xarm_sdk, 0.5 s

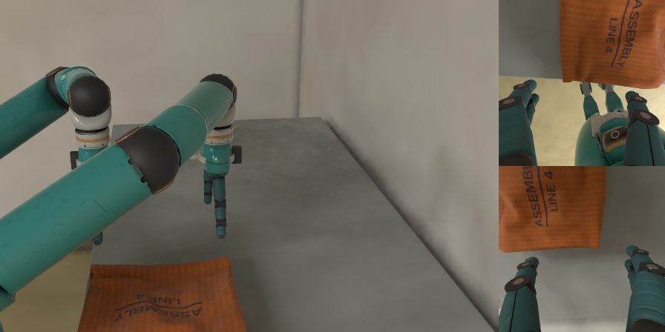R 565 29 219, -1 -1 -100, 27 96 -1, 126, tips 0 -75 146, 12 74 147, -12 74 147. L 354 90 221, 0 -1 -100, -26 -97 1, 126, tips 0 76 146, 12 -74 146, -12 -74 147. Base. Camera 174 -995 763, 38 85 -38, 91 -41 1
right.set_servo_cartesian([564.8, 29.1, 218.6, -179.4, -0.3, 164.4])
right.set_gripper_position(850)
right.move_thumb(0.0, -75.4, 145.9)
right.move_index(11.5, 73.7, 147.1)
right.move_middle(-11.5, 74.2, 147.0)
left.set_servo_cartesian([353.6, 89.7, 220.9, 179.2, 0.0, -15.1])
left.set_gripper_position(850)
left.move_thumb(0.0, 75.7, 145.8)
left.move_index(11.5, -74.2, 146.3)
left.move_middle(-11.5, -73.8, 146.6)
base.move(0.0, 0.0, 0.0)

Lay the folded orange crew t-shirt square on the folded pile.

right.set_servo_cartesian([553.3, -11.9, 248.4, -179.9, -0.2, 164.5])
right.move_thumb(0.0, -75.9, 145.9)
right.move_index(11.5, 73.6, 147.1)
right.move_middle(-11.5, 74.2, 147.2)
left.set_servo_cartesian([342.5, 47.9, 250.3, 179.6, 0.2, -15.2])
left.move_thumb(0.0, 76.4, 145.8)
left.move_index(11.5, -74.1, 146.4)
left.move_middle(-11.5, -74.3, 146.0)
base.move(-0.1, 0.0, 0.0)
